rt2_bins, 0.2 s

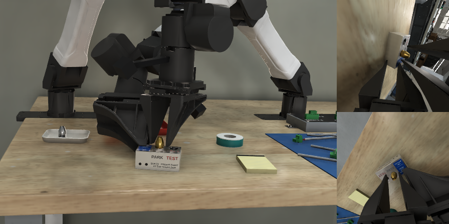R 443 -128 47, 3 -1 -100, -62 -79 -1, 26. L 418 -151 25, 82 -22 -53, 51 -16 85, 25. Camera 1105 -252 226, -96 20 -20, 19 98 5

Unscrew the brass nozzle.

0 130 128 132 130 128 81 159 128 128 128 128 128 128 173
